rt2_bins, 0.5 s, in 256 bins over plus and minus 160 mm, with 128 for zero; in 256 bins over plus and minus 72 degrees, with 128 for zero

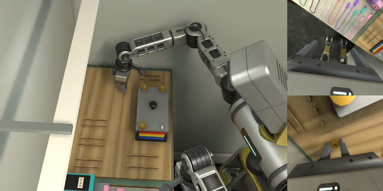R 345 -569 861, 0 0 -100, 49 87 0, 27. L 347 75 1076, 0 0 -100, 0 -100 0, 110. Base. Camera 655 486 2103, -23 -60 -76, -95 31 4

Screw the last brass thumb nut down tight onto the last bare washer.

0 121 153 168 128 129 151 253 128 128 128 128 128 128 0 128 128 128
